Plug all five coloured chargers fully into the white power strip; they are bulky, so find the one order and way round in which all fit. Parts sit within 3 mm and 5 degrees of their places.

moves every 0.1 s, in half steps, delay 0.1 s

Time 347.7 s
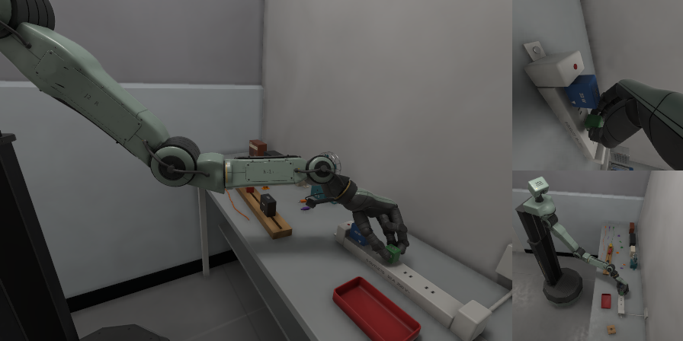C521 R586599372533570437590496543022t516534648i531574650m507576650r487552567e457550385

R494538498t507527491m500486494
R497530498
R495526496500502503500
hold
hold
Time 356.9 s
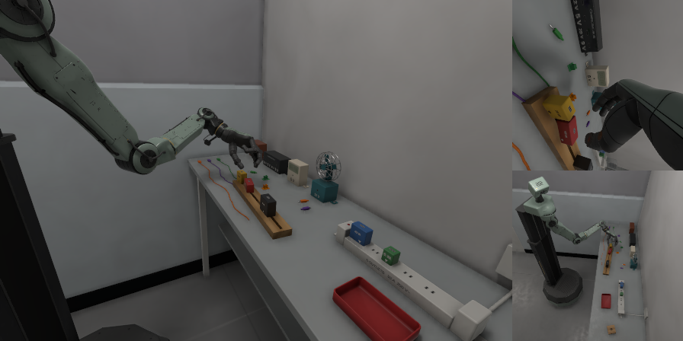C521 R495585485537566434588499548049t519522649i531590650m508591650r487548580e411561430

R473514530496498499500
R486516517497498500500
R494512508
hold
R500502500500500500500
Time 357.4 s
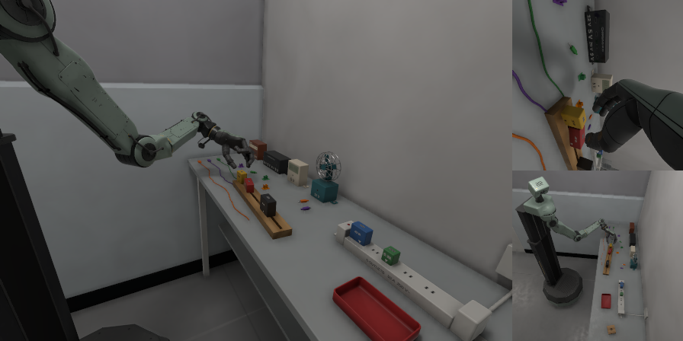C521 R488588492539562431587500549049t519522649i531590650m508591650r487548580e409559435

hold
hold
R500516500t500502500i500498500m500498500
R500534500500502500500t500504499i499497499m500498499
R500542500t501513498i499493499m500494498r500501498
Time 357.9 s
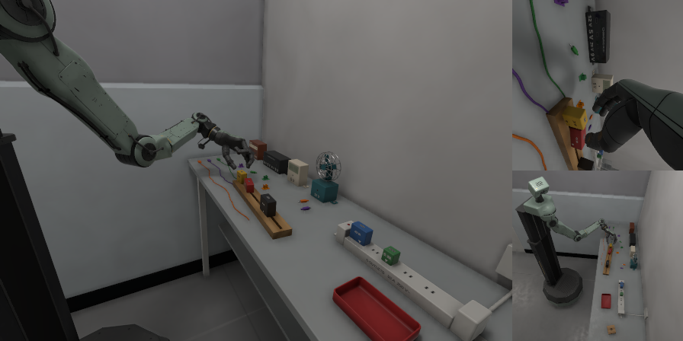C521 R488590492539562431587500549049t519522649i531590650m508590650r487548580e409559435

R502536501t500502500i500497500m500497500r500501500
R500530500t500501501i500497501m500496501r500500501
R498524499t500502500i500499500m500499500r500499500
R498516499t501514497i499493498m500494498r500500497
R500508500t500501500i500497500m500497500r500500501
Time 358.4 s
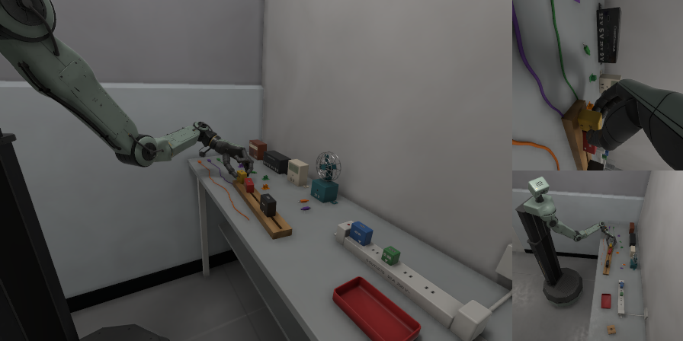C521 R488599492538561431588500548036t520529648i530584650m508585650r487548579e409558435

Rt499500501i501497501m500497501r500500502
Rt500494502i501503501m500497501r500500502
Rm500496500
Rt500497500m500495500
Rm500495500
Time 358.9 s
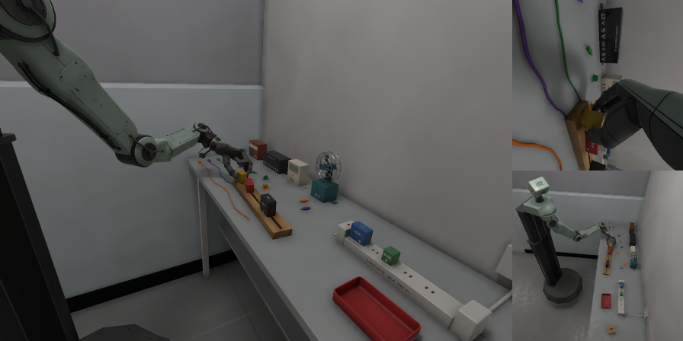C521 R488600493538561431587500548031t520531649i531583650m508579650r487548580e409558435

Rm500495500
Rm500495500
Rm500498500
R500496500t501512498i499494499m500496498r500500498
R500484500t502522495i499489498m499492496r500500496
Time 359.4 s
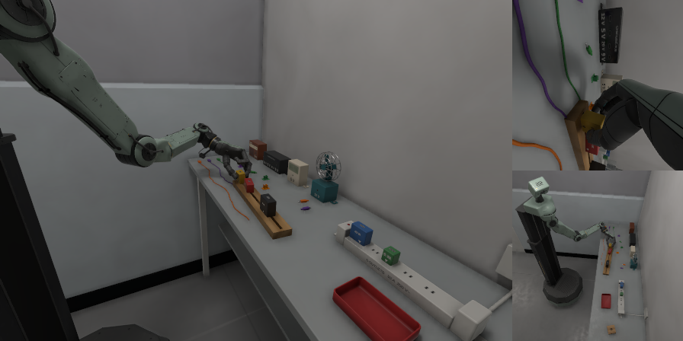C521 R488600492538561431587500548031t519529649i531584650m508573650r487548580e409558435

R500468500t502528492i498487497m499488494
R502446497m499486493r500500496
R506428492t501526492i499489497m499483493r500500497
R521424473r500500497
R539432452m499484493r500501497
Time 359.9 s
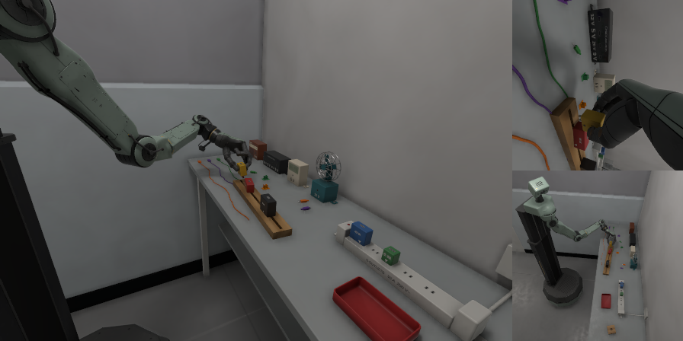C521 R489589492538562431587500549023t520534648i530578649m508574650r487548574e409559435

R555452434r500501497
R563472425500502500500
R566490420r500501497
R568496421498502499500
R566500420
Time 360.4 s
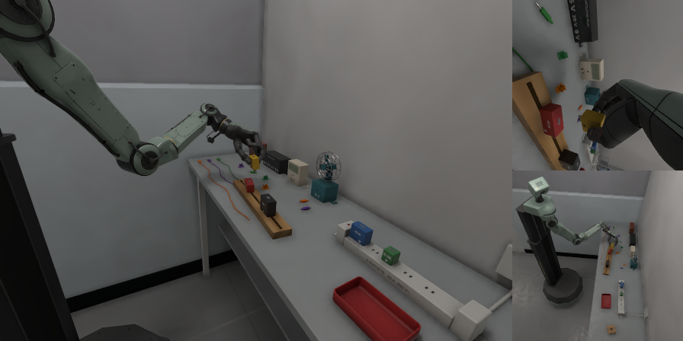C521 R503578474538562431588500548023t520534648i530577649m508573650r487550570e414562426

R566498420r500502499
R566500420
R566500420
R565500419
R566500420500502500500
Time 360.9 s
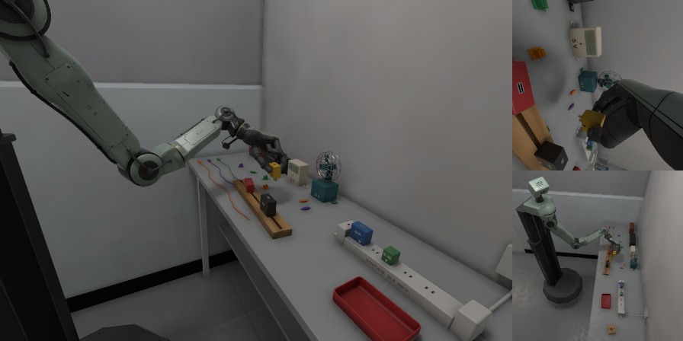C521 R522578452537562431588500547023t520534648i530577649m508573650r487552568e420565416

R566498420
R566498420
R566500420
R565500422
R565498422
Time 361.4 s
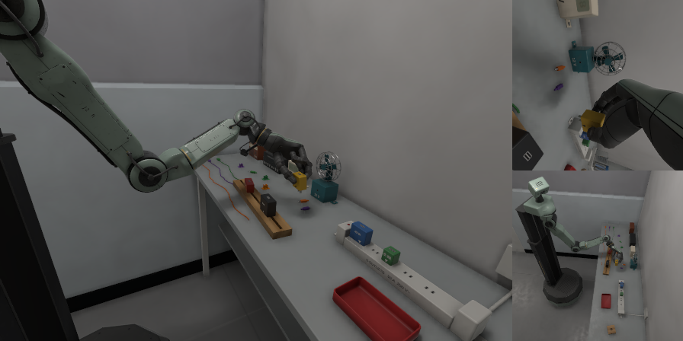C521 R540578430536562430589501546023t520534648i530577649m508573650r487552568e427565407

R566500420
R566500420500502497500
R566498420
R566498420
R566500420
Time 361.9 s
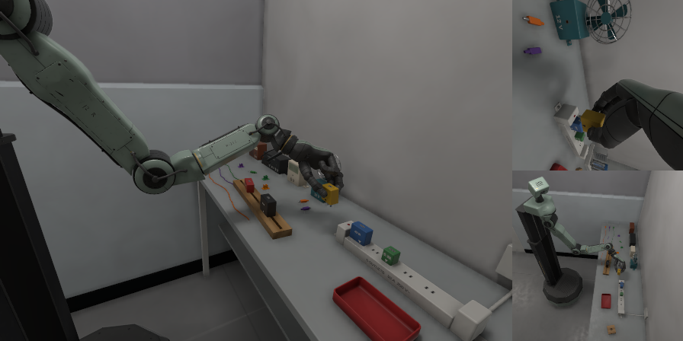C521 R559578408535561430589500545023t520534648i530577649m508573650r487552568e436562400

R565502422
R564504423500500500500
R556510432
R546516445
R533520462
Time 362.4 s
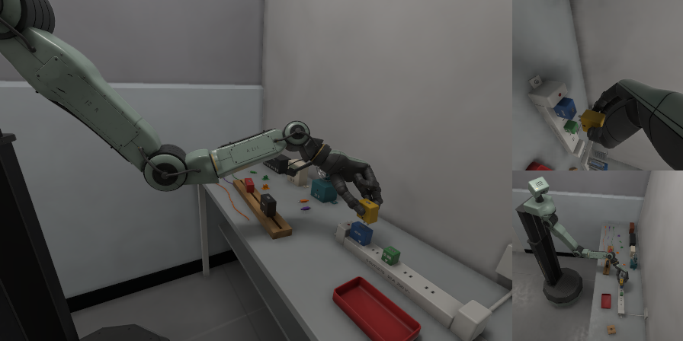C521 R576579387535562429589501545023t520534648i530577649m508573650r487552568e448556393

R520520478
R509518492t500526491
R504512498
hold
hold
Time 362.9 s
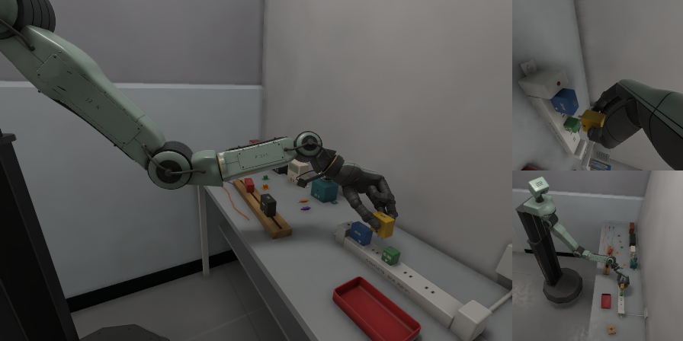C521 R582584380535562429589500545023t519534648i530577649m508573650r487552568e451554391

hold
R499502502501494506500
R499506502501486511500
R500506500500484513500
R501508498500486513500
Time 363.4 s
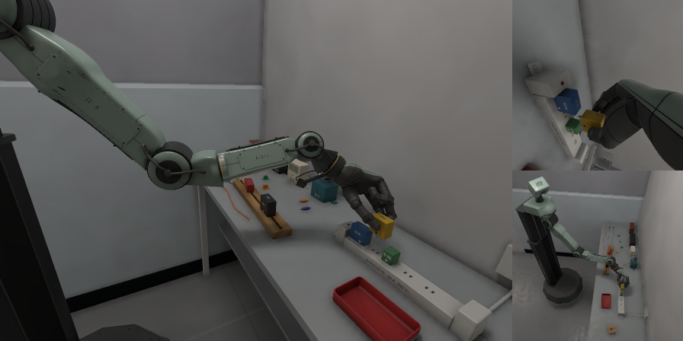C521 R581585381537564432586505551023t519534648i530577649m508573650r487552568e452554390

R502518501499490507500
R502528501500496503500
R497536500
R500532500
R500526500
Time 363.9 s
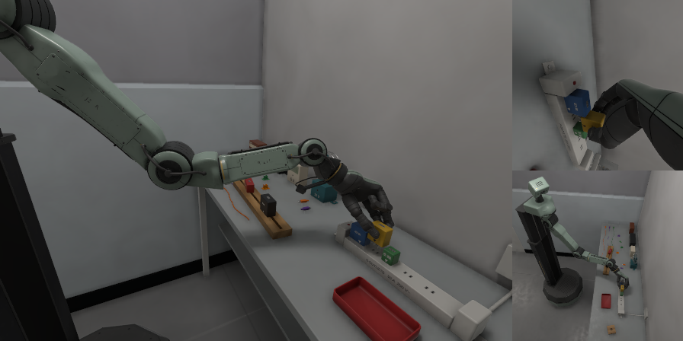C521 R582592381537565434583509556023t519534648i530577649m508573650r487552568e452553388

R500514500
R497514500501502498500
R497516500
R500510500501500498500
hold
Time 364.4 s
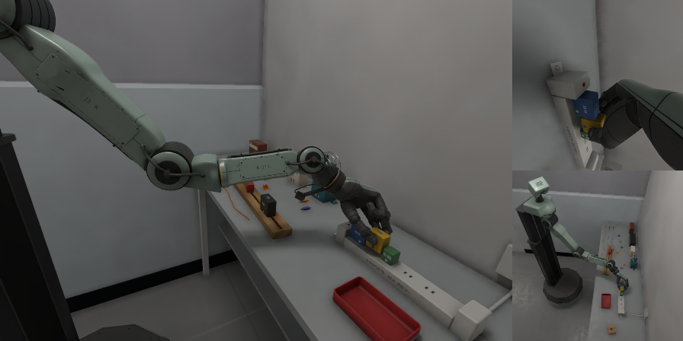C521 R582596381537565434583508555023t518534648i530577649m507573650r487552568e452553388

R498506499
hold
hold
R498514499500502500500
R498522499501504498500
R496526499502504497500
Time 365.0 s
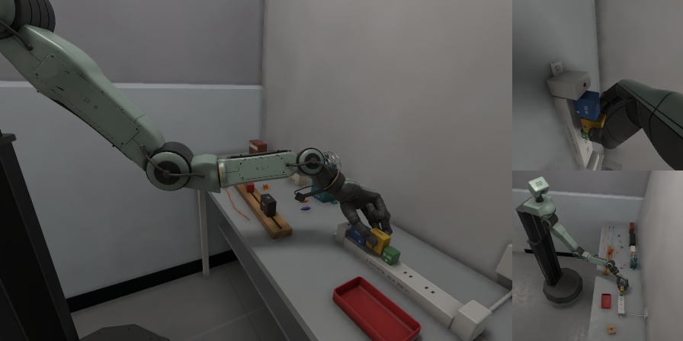C521 R582597381537565434584507554023t518534648i530577649m507573650r487552568e452554388

R496526499504504498500t504526492m500483492
R496532499503504500500
R496538499502504501500
hold
R494528498t506527492m498485494
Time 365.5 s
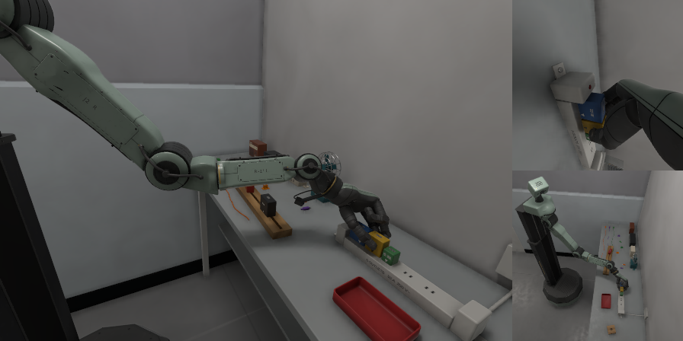C521 R582599381538565434586503551022t515533648i530575649m509574650r487552568e451554389

hold
hold
R497508498498494509500
R500494497496490512500
R501492498495492509500
hold
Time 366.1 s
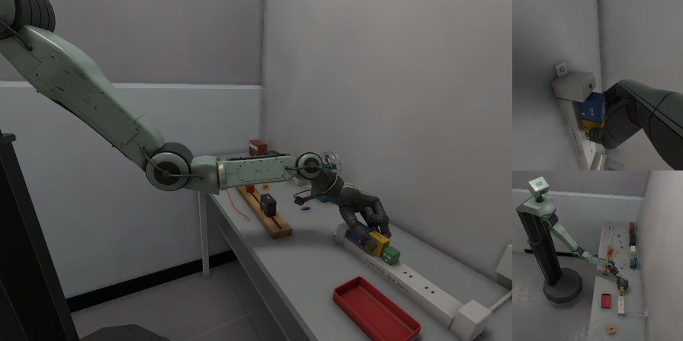C521 R582599381537565434584507555023t517533648i530577649m507574650r487552568e452554388

hold
Rt502527492i498489497
Rt501520494i499492497m500489495
R500500500t500507498i500497499m500496498
R500502500t500499500i501500500m499500500
Ri500501500m499501500
